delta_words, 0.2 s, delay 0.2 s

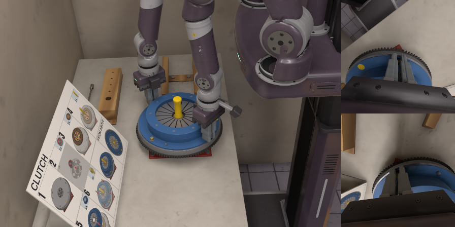R -116 938 1171, 0 100 0, 87 0 49, 9. L 63 939 990, 0 100 1, -68 1 -74, 9. Base. Camera 1023, -4 65 76, 100 6 0

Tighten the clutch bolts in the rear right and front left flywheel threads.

R right 0 cw 2 open 15 L right 0 tipaway 0 close 9 B500500500
